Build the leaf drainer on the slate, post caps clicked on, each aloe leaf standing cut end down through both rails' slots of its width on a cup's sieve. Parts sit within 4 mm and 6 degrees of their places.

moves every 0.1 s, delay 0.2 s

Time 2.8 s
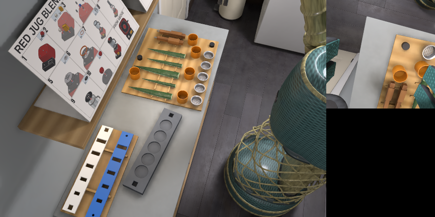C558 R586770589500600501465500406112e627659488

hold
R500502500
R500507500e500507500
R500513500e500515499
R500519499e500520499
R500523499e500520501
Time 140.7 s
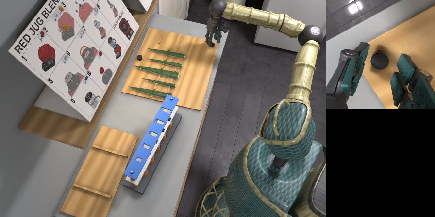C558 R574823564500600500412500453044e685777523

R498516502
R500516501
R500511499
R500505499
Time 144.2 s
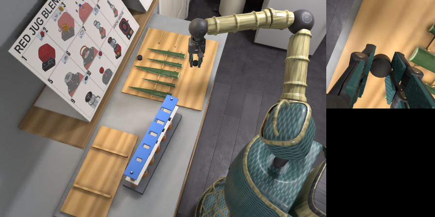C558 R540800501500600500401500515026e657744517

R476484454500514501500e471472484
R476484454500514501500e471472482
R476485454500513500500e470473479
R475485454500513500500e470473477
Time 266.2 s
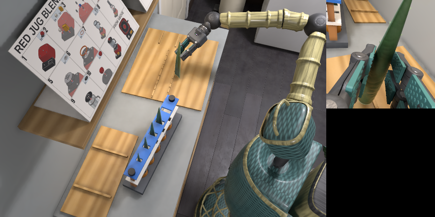C558 R526791512430538440435500576026e681755516

hold
hold
R499488499
R499474498
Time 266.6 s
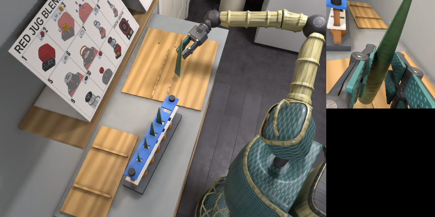C558 R526790512431536438433500574026e681755517

R498462492500499500500
R496456487501497500500e495482492
R494455481501495499500e491480492
R494458475501495499500
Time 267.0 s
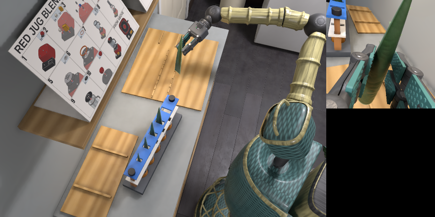C558 R526778510431536437432500573026e680749514

R493462468501494499500
R492464463501492499500
R490469461501491499500
R489472458501491499500
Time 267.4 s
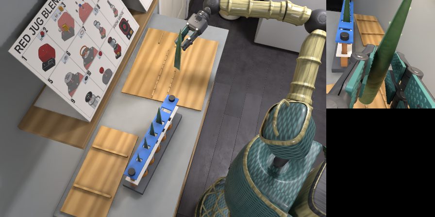C558 R523760498438538432426500567026e674738509

R490475456501490499500
R490477455501490500500e478483493
R489481454501491500500e479485493
R489486453501492499500e479484491
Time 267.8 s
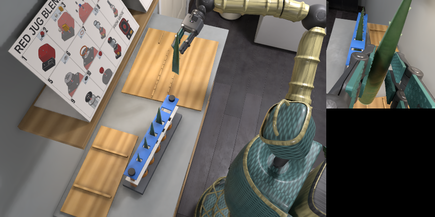C558 R519748480449541424417500556026e664728505

R488491451501494499500e481485490
R488495450500496500500
R488499451
R489502452
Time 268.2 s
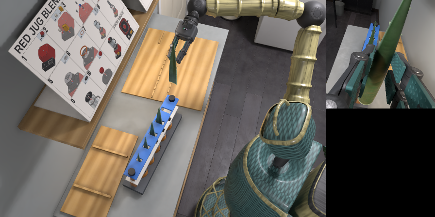C558 R513743459458543420411500546026e656721500

R489505453
R489508458
R493515475
R498519492
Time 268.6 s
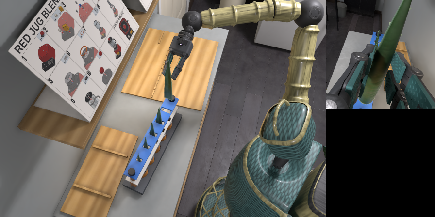C558 R508744437459543420411500545026e649715495

R501513501e500506506
Re501504504
hold
hold
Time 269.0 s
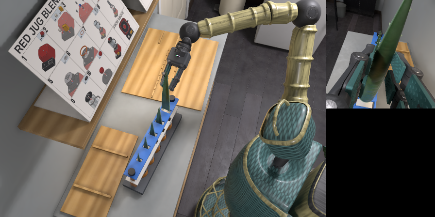C558 R507750434459542419411500546026e648717497

R498505500502499499500
R496510499503499498500
R496511498502499499500
R499509499
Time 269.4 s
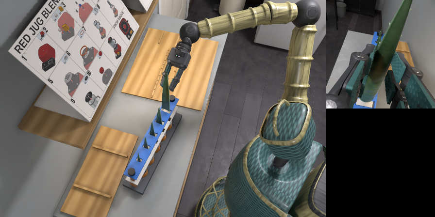C558 R507751434459544420411500545026e648716496

R501509501
R501508500
R499505499
hold
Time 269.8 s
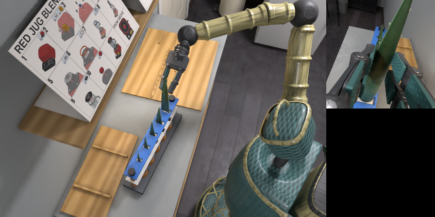C558 R506756433460545420410500544026e646717497

hold
hold
R500510499
R500520500
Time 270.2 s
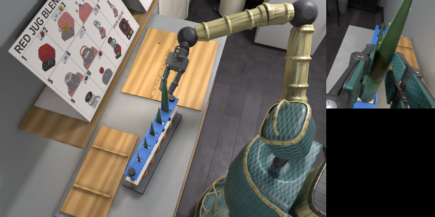C558 R506757433460545420410500544026e646717497

R500526501
R500527500e495511511
R499524499
R500520499
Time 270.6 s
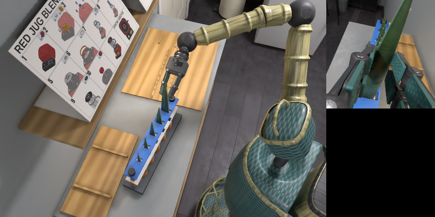C558 R506767433460545420410500544026e644720501

R500517500
R500517500
R500519500
R499519499
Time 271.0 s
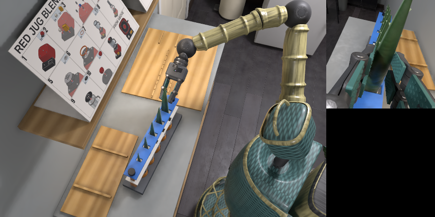C558 R506776433460545420410500544026e642723503

R499518499
R500517499
R500510500
hold
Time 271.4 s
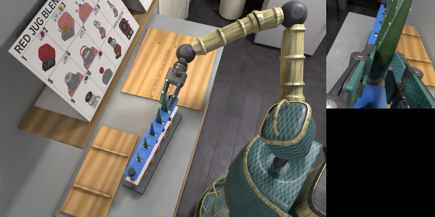C558 R505784433460545420410500544026e640726505

hold
hold
R501501499
R502502499500500500520
hold
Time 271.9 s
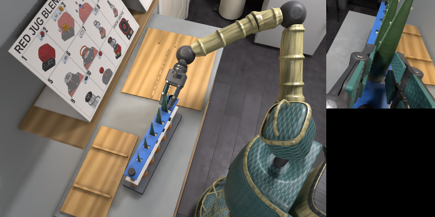C558 R505785433460545420410500544026e640726506

hold
hold
hold
hold
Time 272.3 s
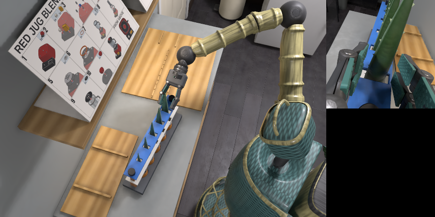C558 R506785433460545420410500544046e640727506

R504490508
R510481516500500500520
R522477520e532501499
R533480521500500499537e542505500
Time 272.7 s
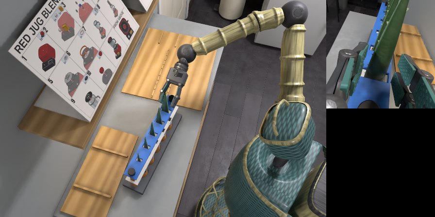C558 R508781437460545420410500544051e644726505

R541484520e548509501
R544489517500500500512e550512501
R537493513e541513501
R527495508e529515504
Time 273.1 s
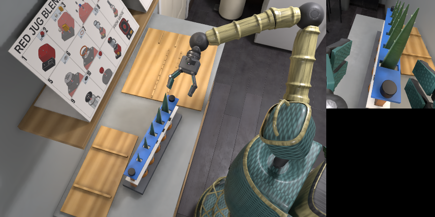C558 R525774445460545420411500545090e665730506

R514498504e515511504
Re504505502
hold
hold
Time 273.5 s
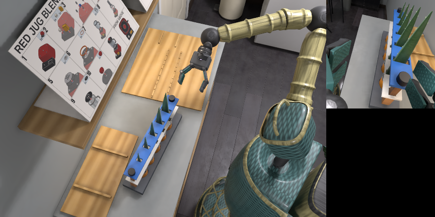C558 R532773448460545420411500545090e673735507

hold
hold
hold
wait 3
R499499499
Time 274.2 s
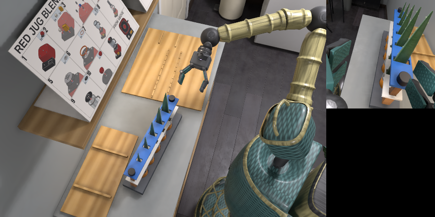C558 R532773448460545420411500545090e673734507

hold
hold
R501500500
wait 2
R499500499
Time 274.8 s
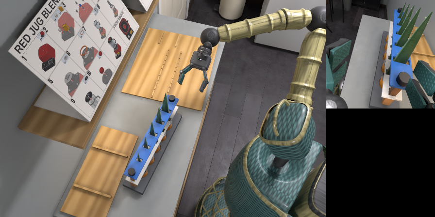C558 R532773448460545420411500545090e673734507

hold
hold
hold
hold
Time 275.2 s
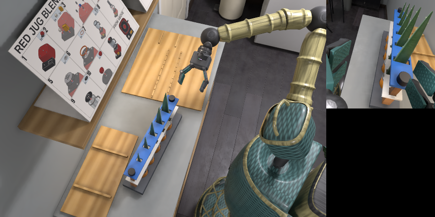C558 R532773448460545420411500545090e673734507

done
